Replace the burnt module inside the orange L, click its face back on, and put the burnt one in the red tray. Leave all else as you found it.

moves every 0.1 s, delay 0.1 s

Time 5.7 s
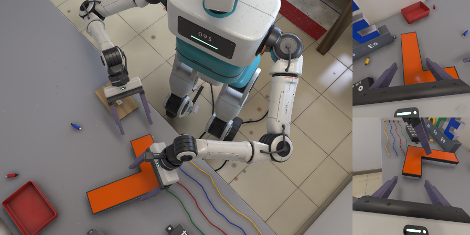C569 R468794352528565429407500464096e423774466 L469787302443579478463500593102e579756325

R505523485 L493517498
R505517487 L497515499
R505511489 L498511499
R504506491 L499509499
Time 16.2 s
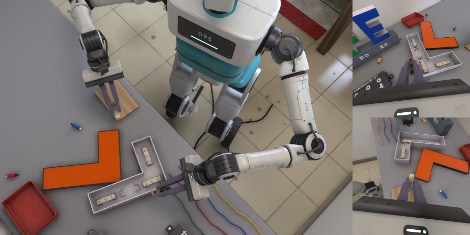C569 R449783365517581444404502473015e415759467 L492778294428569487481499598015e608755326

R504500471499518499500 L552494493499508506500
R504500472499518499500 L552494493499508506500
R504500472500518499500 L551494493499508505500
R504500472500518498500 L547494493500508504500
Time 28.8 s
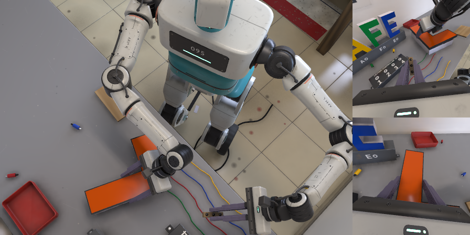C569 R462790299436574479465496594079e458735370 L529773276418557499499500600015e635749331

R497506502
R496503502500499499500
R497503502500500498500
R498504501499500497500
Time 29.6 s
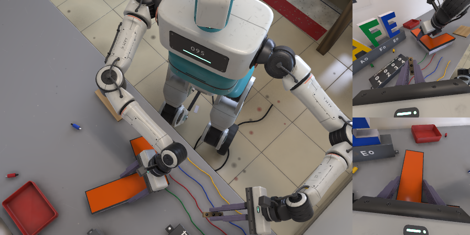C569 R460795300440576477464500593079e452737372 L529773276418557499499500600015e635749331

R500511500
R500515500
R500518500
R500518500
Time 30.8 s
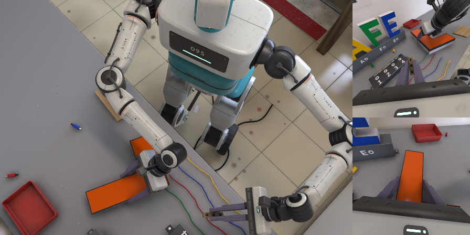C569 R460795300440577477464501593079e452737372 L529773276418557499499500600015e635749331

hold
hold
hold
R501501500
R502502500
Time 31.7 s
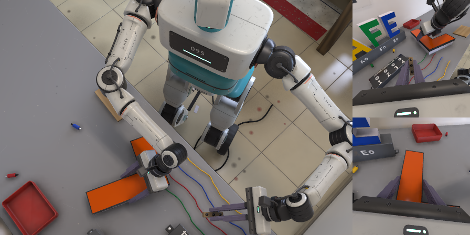C569 R461795299440576477465501594079e453737372 L529773276418557499499500600015e635749331

hold
R500500500501500498500
hold
hold
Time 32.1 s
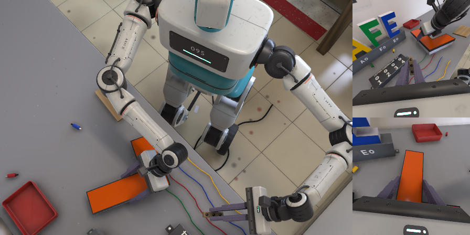C569 R461795299440576477464501593079e453737372 L529773276418557499499500600015e635749331

R500501501500500499523 L499501499501495499500
R500500501 L497503499501490498500
R500493500 L496504499501486497500
R500484500 L496504498502484497500
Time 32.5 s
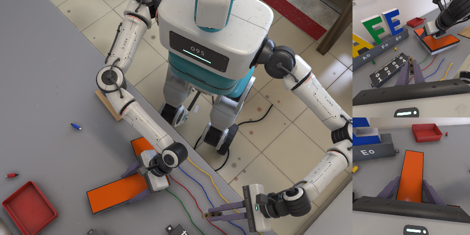C569 R461794300440576476464501593085e452737372 L528774275421560489485499599015e637747332

R497472502501497500500 L496504497503483497500
R494466504500494500500 L496505498503483496500
R488471506500490500500 L497503499502485497500
R483482508500486500500 L497502499501488498500
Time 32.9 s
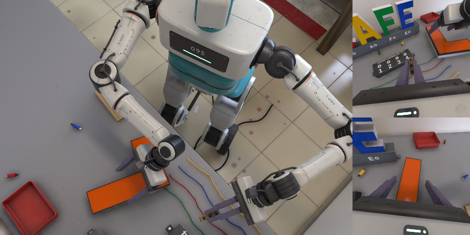C569 R459782301442576472458501591102e448732374 L527776275428564474464497593015e638746332

R481491509500483500500 L499502499501493499500
R481495509500483500500
R482496509500483501500
R483497509500483501500
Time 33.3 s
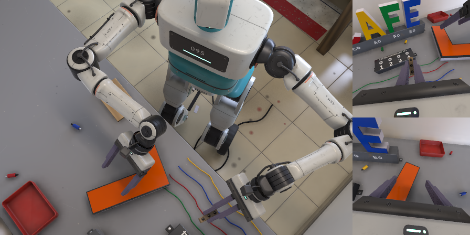C569 R450778305451576456434501575102e428728386 L526776274431565469456496590015e637745332

R483497510500483500500
R483497510500484500500
R483497510500484500500
R484497509500483500500
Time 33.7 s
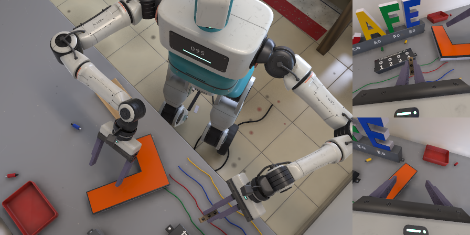C569 R442777309464575445417501556102e415728401 L527776274431565469456496590015e637745332

R483497510500483501500
R483498511500483501500
R483497511500483500500
R484497511500483500500
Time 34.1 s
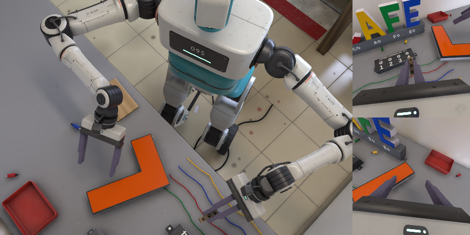C569 R436776314477575438406500535102e408729414 L527776274431565469456496590015e637745332

R486497509499486500500
R489497507499489500500
R494498504
hold
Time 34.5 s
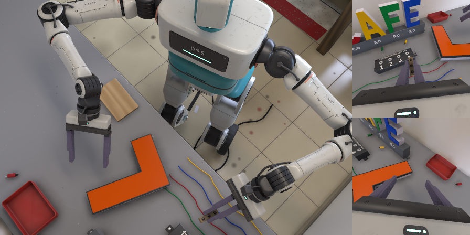C569 R430774317489574433401500516102e403730429 L526776274431565469456496590015e637745332

hold
R500501500500500500500
B500500494
B500500484
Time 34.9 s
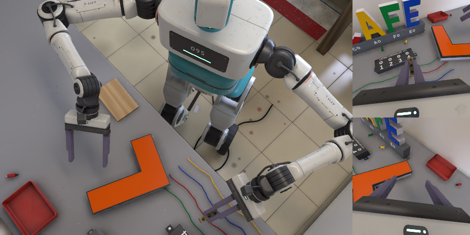C569 R430774318489574433401500516102e403730429 L526776274431565469456496590015e637745332

R499500500 B500500472
L498500500 B500500461
R499500501 B500500451
R499500501 B500500442
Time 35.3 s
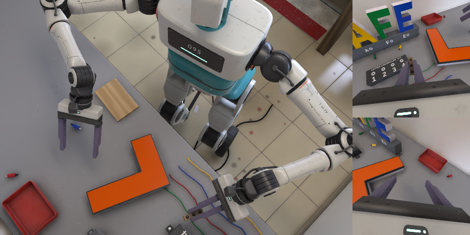C569 R420774328483574435403500526102e403730439 L511776276428565476465496594015e629746324

B500500435
R499500501 B500500430
L499500500 B500500426
B500500424
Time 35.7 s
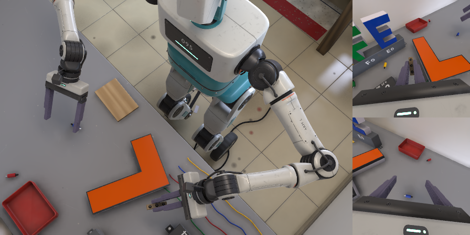C569 R400774359468574441412500547102e411730473 L477776286425565493488496599015e600746304

B500500423
B500500424
B500500428
B500500433
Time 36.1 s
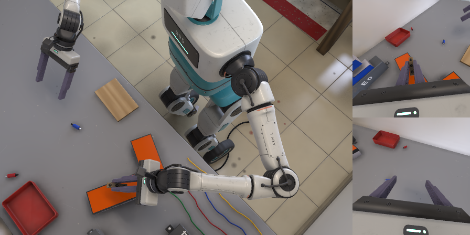C569 R389774388457574448423500564102e421730495 L449776302425565509508496600015e578746295

B500500439
L501499500 B500500447
R500500499 B500500457
B500500467
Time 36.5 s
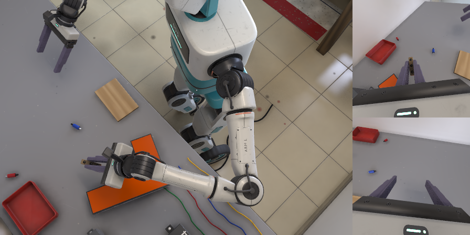C569 R385774415448574457436500577102e436730516 L428776319428565522526496597015e552746290

L501500499 B500500478
R500500499 B500500489
R501500498 L501500499
hold
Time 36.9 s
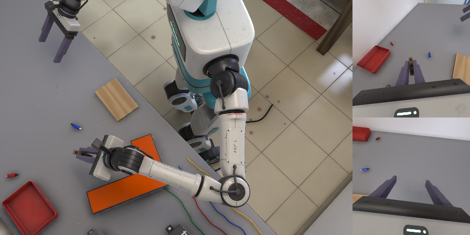C569 R384774424446574460441500580102e443730522 L423776326429565526531496595015e542746289

hold
hold
L493501494500497499500
L485501487500494499500
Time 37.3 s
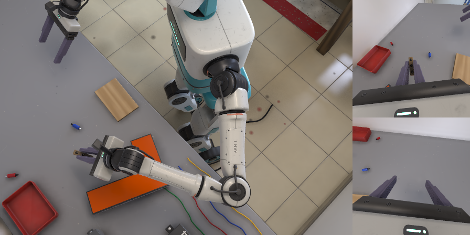C569 R384774423446574460440500580102e442730522 L423776325429565525530496595015e543746289

L474502477499490498500
L465504469499485496500
L460504465499483496500
L459504463499482496500
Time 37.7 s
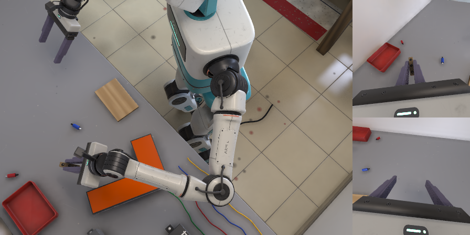C569 R384774423446574460441500580102e442730522 L410777314429569513514495599015e532750291

L460503462498482496500
L460503462498482496500
L460504462498482497500
L460505463498482497500
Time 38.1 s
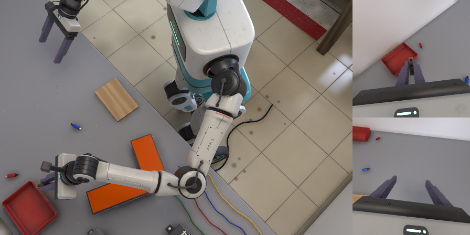C569 R384774423446574460441500580102e442730522 L392779298433574494487497599015e512751297

L464511466498483497500
L469517471498486497500
L482521482498491499500
L493518493499496500500
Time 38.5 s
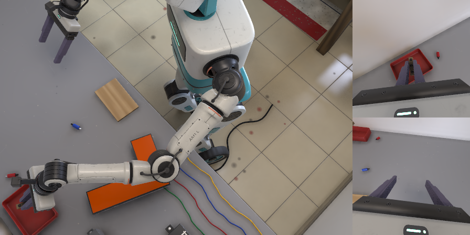C569 R384774423446574460441500580102e442730522 L378785285440577479466499594015e493747308

L499511498
L500504499
hold
hold
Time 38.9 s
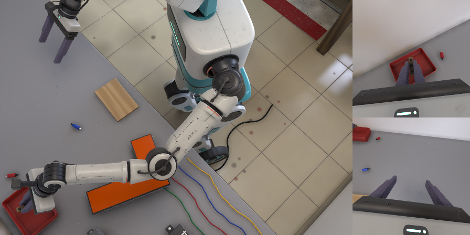C569 R384774423446574460440500580102e442730522 L377789284440577477464500593015e491749310

L500507500
L500516500
L500524501
L500525500
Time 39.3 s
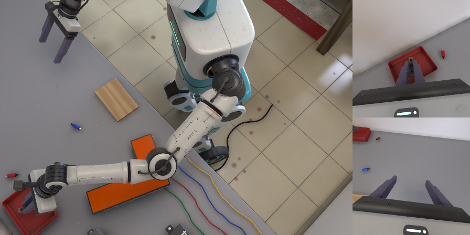C569 R384774423446574460440500580102e442730522 L377795284440577477464500593015e491751311

L501521500
L500513500
L500507500
hold
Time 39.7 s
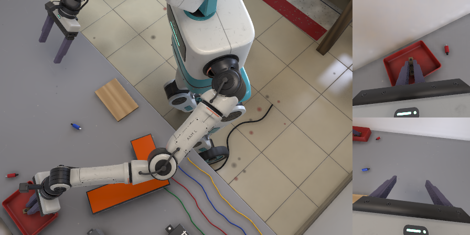C569 R384774423446574460441500580102e442730522 L377802284440577477464500593015e492754312

hold
L501500500500500500529
hold
hold
hold
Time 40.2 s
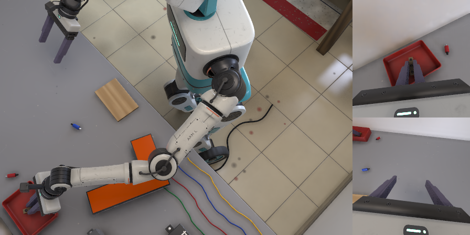C569 R384774423446574460440500580102e442730522 L377802284440577477464500593015e492754311

hold
hold
L499499500
L499493500
L500485500
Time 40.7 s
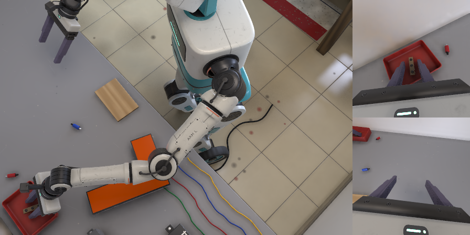C569 R384774423446574460441500580102e442730522 L377802284440577477464500593044e492754311

L503472500
L507463500
L517461499
L529465498
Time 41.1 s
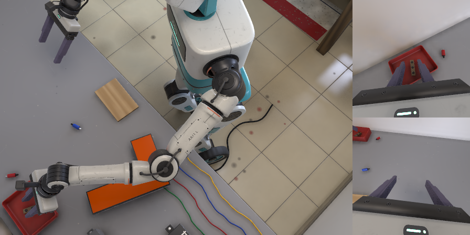C569 R384774423446574460440500580102e442730522 L379788284440576477464500593044e495749307

L537471497
L540476497
L540478497
L537479498
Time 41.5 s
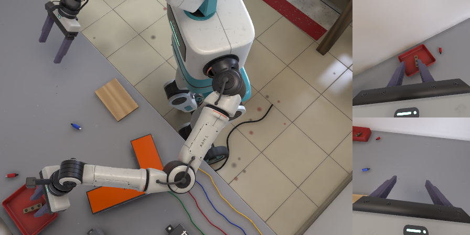C569 R384774423446574460440500580102e442730522 L395775283439576477464500593044e510747297

L528485498
L518491499
L509497500
hold
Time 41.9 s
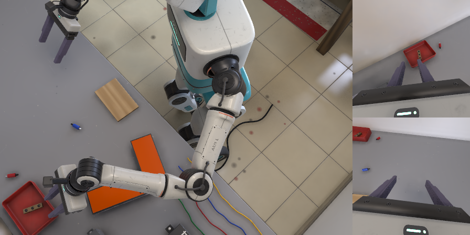C569 R384774423446574460440500580102e442730522 L406769282440576477464500593044e517745294

hold
hold
hold
hold
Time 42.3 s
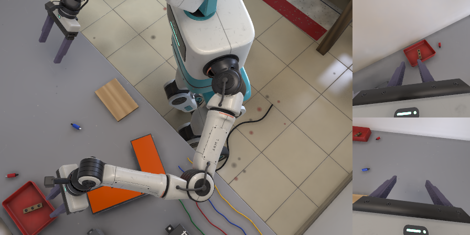C569 R384774423446574460441500580102e442730522 L406769282440577477464500593044e517745294

hold
hold
hold
hold
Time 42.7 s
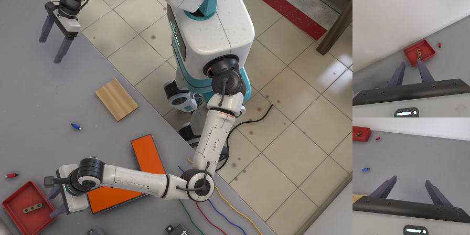C569 R384774423446574460440500580102e442730522 L406769282440577477464500593044e517745294

done
